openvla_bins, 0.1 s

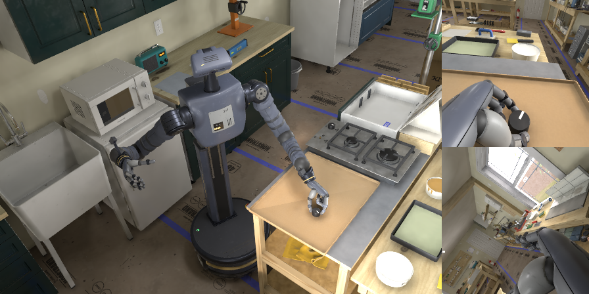R -297 97 1526, 95 3 -31, -26 64 -72, 96, tips 15 -12 123, 21 106 124, 4 106 125, -13 107 122, -28 104 102. L 440 292 1738, -16 99 5, -92 -16 35, 21, tips 15 -20 124, 15 -68 126, 7 -44 65, -10 -41 58, -21 -41 52. Base. Camera 2269, -11 -76 -63

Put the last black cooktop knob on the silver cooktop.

128 128 128 128 128 128 255 128 128 128 128 128 128 128 128 128 128 128 128 128 128 128 129 116 128 128 128 127 14 128 128 128 128 128 128 128 128 128 128 128 128 128 128 128 128 128 128
